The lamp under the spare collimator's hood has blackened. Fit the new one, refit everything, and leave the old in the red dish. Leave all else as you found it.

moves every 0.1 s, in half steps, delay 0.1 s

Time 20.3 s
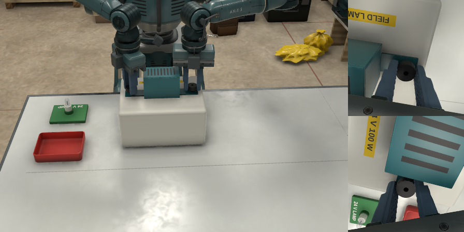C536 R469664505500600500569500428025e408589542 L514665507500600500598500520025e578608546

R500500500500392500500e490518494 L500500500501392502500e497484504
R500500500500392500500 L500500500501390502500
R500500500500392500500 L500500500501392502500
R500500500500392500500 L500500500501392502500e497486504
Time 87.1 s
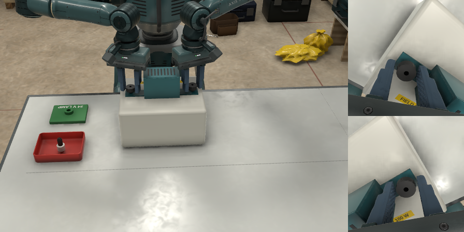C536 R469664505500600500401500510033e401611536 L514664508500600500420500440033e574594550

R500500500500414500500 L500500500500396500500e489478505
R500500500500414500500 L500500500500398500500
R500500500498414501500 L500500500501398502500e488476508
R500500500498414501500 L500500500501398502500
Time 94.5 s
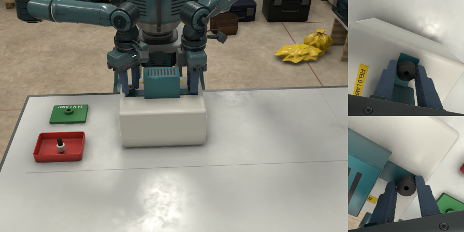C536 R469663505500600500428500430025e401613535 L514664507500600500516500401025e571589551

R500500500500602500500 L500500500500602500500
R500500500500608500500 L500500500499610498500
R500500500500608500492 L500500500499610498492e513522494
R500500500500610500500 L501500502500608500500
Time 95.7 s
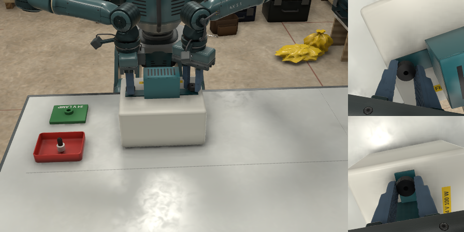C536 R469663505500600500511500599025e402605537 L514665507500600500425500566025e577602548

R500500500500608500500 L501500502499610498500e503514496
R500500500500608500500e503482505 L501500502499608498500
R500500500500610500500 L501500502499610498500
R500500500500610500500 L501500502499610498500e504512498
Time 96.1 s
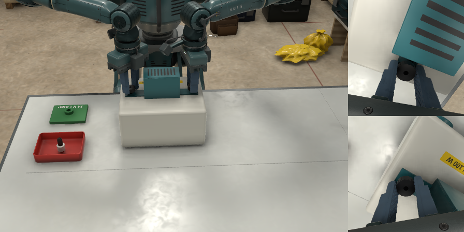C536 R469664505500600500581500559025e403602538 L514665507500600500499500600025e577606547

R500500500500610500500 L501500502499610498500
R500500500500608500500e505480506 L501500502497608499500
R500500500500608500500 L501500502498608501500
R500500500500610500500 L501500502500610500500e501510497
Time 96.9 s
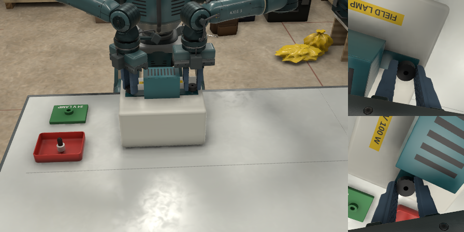C536 R469664505500600500551500414025e405594540 L514665507500600500600500493025e578611546

R500500500500608500500 L501500502499608498500
R500500500500602500500 L500500500499602498500e499506498
R500500500498564501500 L500500500500564500500
L500500500500524500500
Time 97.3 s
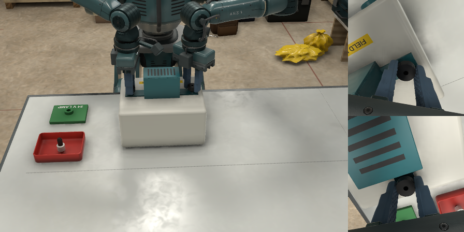C536 R469664505500600500486500401025e407589542 L514665507500600500573500432025e578613546

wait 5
R500502500
hold
hold
R500502500500454500510 L500500500500454500510
R502502499500408500508 L500500500500408500508e498492501
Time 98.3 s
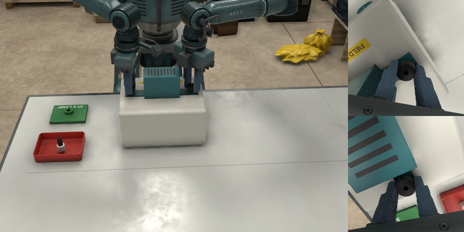C536 R469664505500600500489500401025e407590542 L514665507500600500574500433025e578613546

R500502500500392500500 L500500500500390500500
R500500500498390501500 L501500502500390500500e499486503
R500500500500392500500 L501500502500392500500
R500500500500392500500 L500500500501392502500e499486503
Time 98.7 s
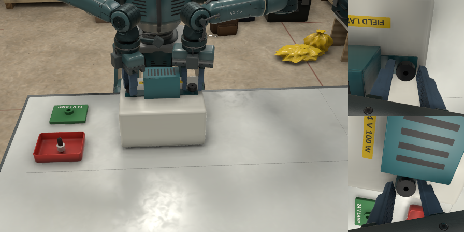C536 R469664505500600500565500424033e405596540 L514665507500600500600500509033e578610546

R500500500500392500500 L500500500501392502500
R500500500500392500500e494514496 L500498500500390500500
R500500500500392500500 L500500500500390500500
R500500500500390500500 L500500500500390500500e496488502
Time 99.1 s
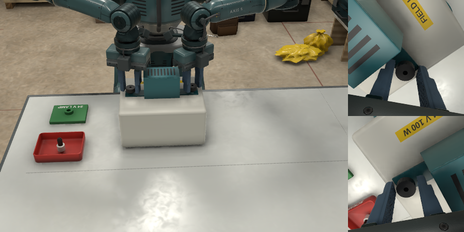C536 R469664505500600500600500496033e403599539 L514665507500600500561500579033e578608547

R500500500500390500500 L500500500501392502500
R500500500500392500500 L500500500501392502500e497484504
R500500500500392500500 L500500500500390500500
R500500500500392500500 L500500500500392500500e495484503
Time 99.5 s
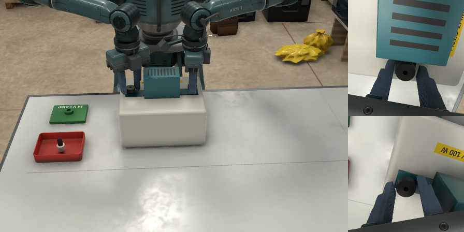C536 R469664505500600500571500571033e402603538 L514665507500600500483500598033e577604547

R500500500500390500500 L500500500501392502500
R500500500500390500500 L500500500501392502500e495482504
R500500500500390500500 L500500500501390502500
R500500500500392500500e501508497 L498500501500390500500
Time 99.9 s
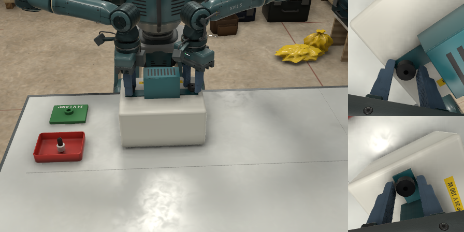C536 R469664505500600500495500600033e401607537 L514665507500600500416500554033e577601548

R502500499500390500500 L500500500502390499500
R500502500500390500500 L500500500501390502500e494480505
R500502500500390500500 L500500500501390502500
R500498500500390500500 L500500500500390500500e492478506
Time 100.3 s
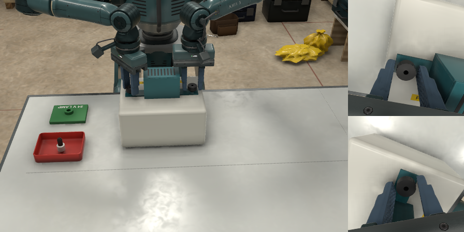C536 R469664505500600500423500564033e401609536 L514665507500600500403500474033e575597549

R500500500500392500500 L500500500500392500500
R500500500500390500500 L500500500500390500500e490478507
R500500500500392500500 L500500500500392500500
R500500500498390501500e502504499 L500498500501390502500e488476508
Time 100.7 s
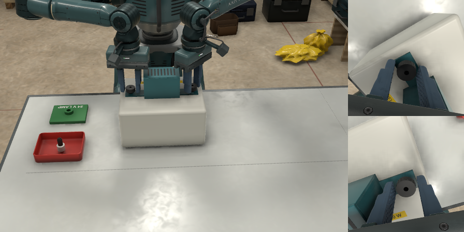C536 R469664505500600500401500487033e401612536 L514665507500600500454500411033e573592550

R500500500498392501500 L500500500501390502500
R501500502500406500486 L500500500500406500486
R500500500500482500500 L500500500500482500500
R500500500500566500500 L500500500500566500500e507510497
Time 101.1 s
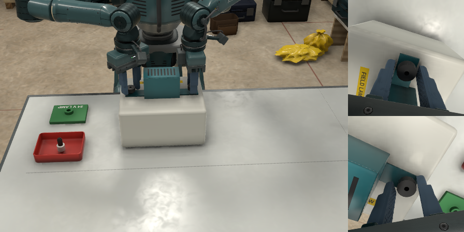C536 R469664505500600500432500426025e401613535 L514665507500600500521500402026e571590551

R500500500500604500500 L498500501500604500500
R500500500500610500500e503488501 L498500501500610500500
R500500500500608500492 L499500503500610500492
R500500500500610500500 L499500503500612500500e511520495
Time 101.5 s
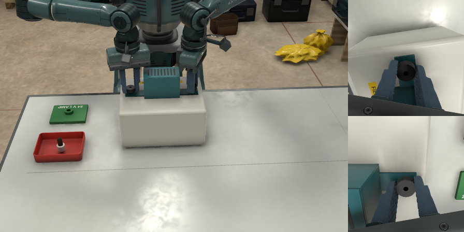C536 R469664505500600500400500493025e401611536 L514665507500600500449500414025e574594550

R500500500500608500500 L499500503500610500500
R500500500500608500500e504484503 L499500503500610500500
R500500500500608500500 L499500503500610500500
R500500500500610500500 L499500503500610500500e507516497
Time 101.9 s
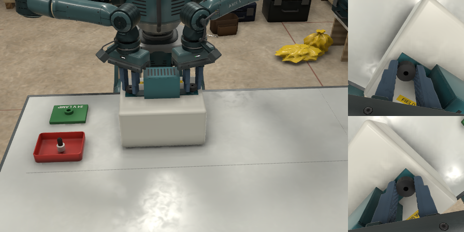C536 R469664505500600500427500568025e402608536 L514665507500600500402500479025e576599548

R500500500500610500500 L501500502500610500500
R500500500500610500500 L501500502500610500500
R500500500500610500500e502484504 L501500502500612500500e505514497
R500500500500608500500 L501500502500610500500
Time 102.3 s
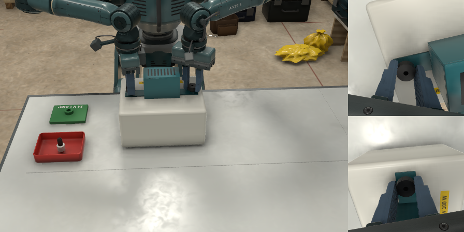C536 R469664505500600500501500600025e402606537 L514665507500600500418500558025e577602548

R500500500499610498500 L501500502497610499500
R500500500499610498500 L501500502497610499500e504512498
R500500500500608500500e503482505 L501500502499610498500
R500500500500608500500 L501500502499610498500
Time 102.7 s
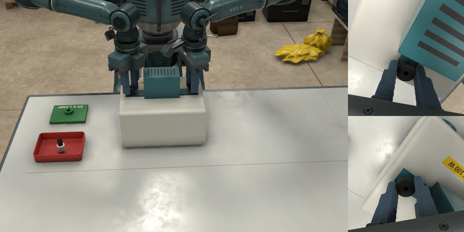C536 R469664505500600500574500567025e402602538 L514665507500600500487500599025e577605547

R500500500500610500500 L501500502499612498500
R500500500500610500500e505480506 L501500502499612498500e504512498
R500500500500610500500 L501500502500612500500
R500500500500608500500 L501500502500610500500
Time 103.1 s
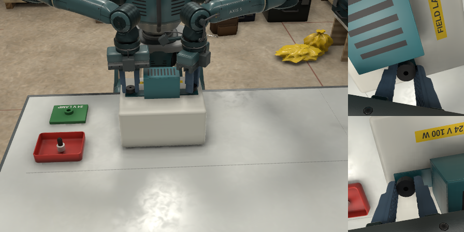C536 R469664505500600500600500491025e404598539 L514665507500600500565500576025e578609546

R500500500500610500500 L501500502500610500500e501512497
R500500500499608498500 L501500502500608500500
R500500500499610498500e509476509 L501500502498610501500e504508498
R500500500500610500500 L501500502498610501500
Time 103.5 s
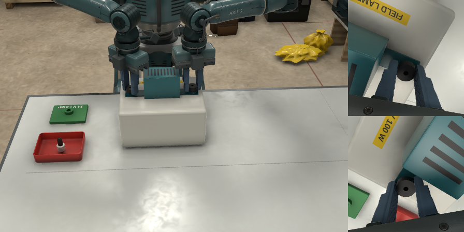C536 R469664505500600500560500420025e405594540 L514665507500600500600500503025e578611546

R500500500500608500500 L500500500500610500500
R500500500498602501500 L500500500499604498500e499506498
R500500500498562501500 L500500500500562500500
R500500500500522500500 L501500502500522500500
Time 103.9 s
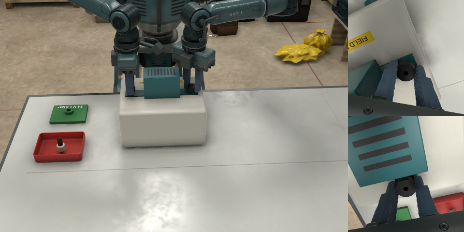C536 R469664505500600500488500401025e407590542 L514665507500600500575500433025e578613546

hold
hold
R500500500500454500510 L498500501500454500510
R500500500500408500508 L498500501500408500508
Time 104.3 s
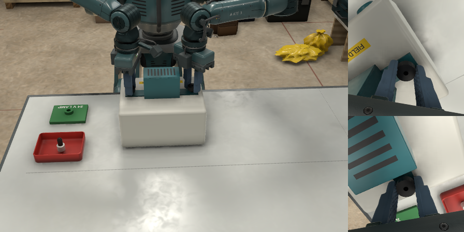C536 R469664505500600500489500401025e407591541 L514665507500600500575500434026e578613546

R500500500500392500500 L500500500500392500500e499486503
R500500500500390500500 L502500499500390500500
R500500500500390500500 L500498500500390500500
R500500500500392500500 L500500500500392500500e499488503
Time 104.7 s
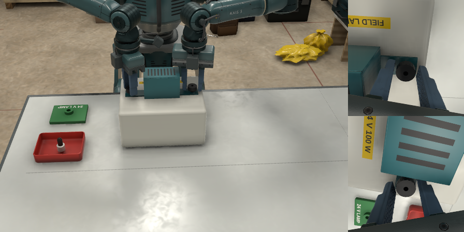C536 R469664505500600500565500424033e404596540 L514665507500600500600500509033e578611546

R500500500500392500500 L500500500501392502500
R500500500500392500500e496512495 L500500500501392502500e497486504
R502500499500392500500 L500500500500392500500
R500500500500392500500 L500500500500392500500
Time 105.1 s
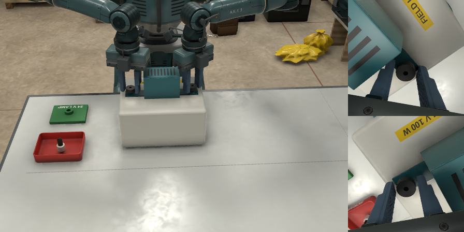C536 R469664505500600500600500496033e403600539 L514665507500600500561500579033e578608546

R500502500500392500500 L500500500500392500500e497484504
R500500500500390500500 L500500500501390502500
R500500500500390500500 L500500500501392502500
R501500502500392500500 L502500499502392499500e497486504
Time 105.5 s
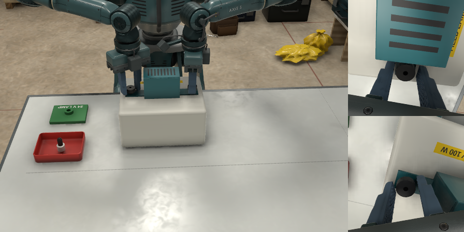C536 R469664505500600500571500571033e402604537 L514665507500600500483500599033e578605547

R500500500500392500500 L500500500500392500500
R500500500500392500500e497508499 L498500501500392500500e495482504
R500500500500392500500 L500500500501392502500
R500500500500392500500 L500500500501392502500
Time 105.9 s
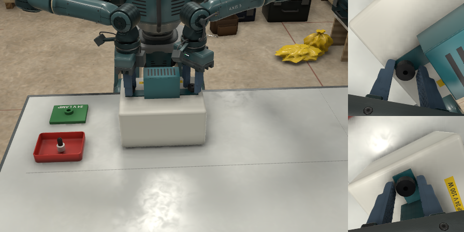C536 R469664505500600500496500600033e402607537 L514665507500600500416500555033e576602548

R500500500500392500500 L500500500500392500500e496480506
R500500500500392500500 L500500500500392500500
R500500500500392500500 L500498500501392502500e494480505
R500502500500392500500 L500500500501392502500
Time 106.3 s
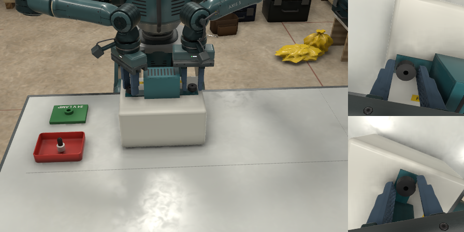C536 R469664505500600500424500565033e401610536 L514665507500600500403500476033e575598549

R500500500500390500500 L500500500500390500500
R500500500500392500500e499506498 L501500502500392500500e490478507
R500500500500390500500 L500500500500392500500
R500500500500408500486 L500500500500408500486
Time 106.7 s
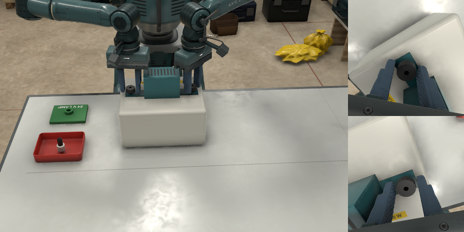C536 R469664505500600500401500487033e401612536 L514665508500600500452500412033e573593550

R500502500500484500500 L500500500500484500500e499494503
R500500500500564500500 L500500500500564500500
R500500500500602500500 L501500502500602500500
R500500500500608500500e504484503 L501500502500608500500e511520495
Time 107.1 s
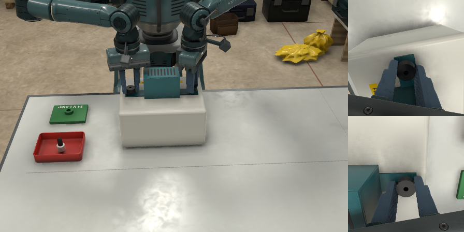C536 R469664505500600500400500493025e401612536 L514665507500600500447500415025e574595550

R500500500500610500492 L501500502500610500492
R500500500500608500500 L501500502500608500500
R500500500500608500500 L501500502499608498500e505514496
R500500500500608500500 L501500502499608498500
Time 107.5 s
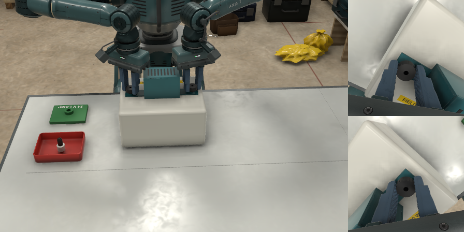C536 R469664505500600500428500569025e401609536 L514665507500600500402500481025e576599549

R500500500500608500500e504484503 L501500502499608498500
R500500500500610500500 L501500502499610498500
R500500500500610500500 L501500502499610498500e502516495
R500500500500608500500 L501500502501610497500
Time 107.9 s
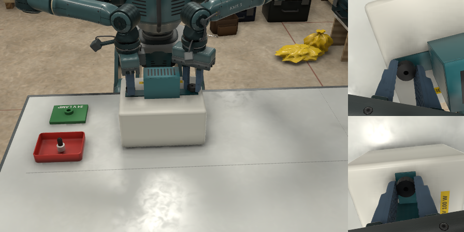C536 R469664505500600500502500600025e402606537 L514665507499600500420500560025e577603548

R500500500500608500500 L501500502499608498500e500512496
R500500500500608500500 L501500502499608498500
R500500500499608498500e503480505 L501500502499608498500e501510497
R500500500499608498500 L501500502499610498500
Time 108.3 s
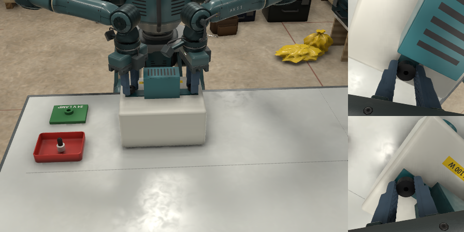C536 R469664505500600500574500567025e402603538 L514665507500600500489500599025e578606547

R500500500500610500500 L501500502499610498500
R500500500500608500500 L501500502499608498500e501512497
R500500500500610500500 L501500502497610499500
R500500500500610500500e507478505 L499500503498610501500e502508499
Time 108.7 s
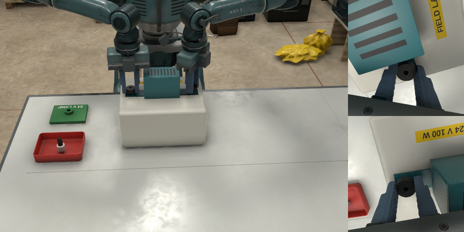C536 R469664505500600500600500491025e403599539 L514665507500600500566500575025e578609546

R500500500499608498500 L499500503500610500500
R500500500499608498500 L499500503500610500500
R500500500500608500500 L501500502500608500500e502510499
R500500500500606500500 L501500502500606500500
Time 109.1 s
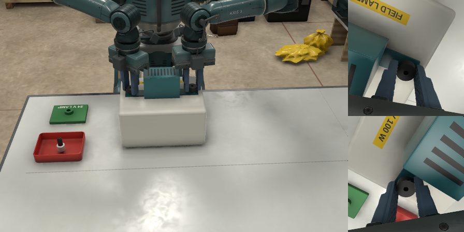C536 R469664505500600500561500421025e405595540 L514665507500600500600500503025e578611546

R500500500500476500500 L500500500500478500500
hold
hold
L500500500500496500500
